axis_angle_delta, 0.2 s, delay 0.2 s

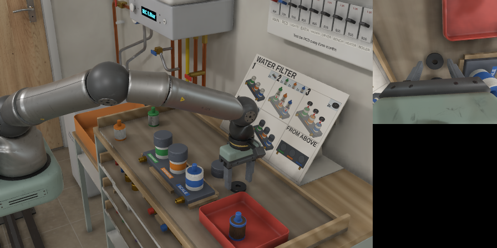R 564 -360 39, 0 0 -100, -100 0 0, 63. Camera -64 -1145 752, 44 76 -47, 86 -50 0

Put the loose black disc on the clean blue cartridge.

position: 0.0 0.1 -1.4; rotation: 0.46 0.69 0.56 0.1
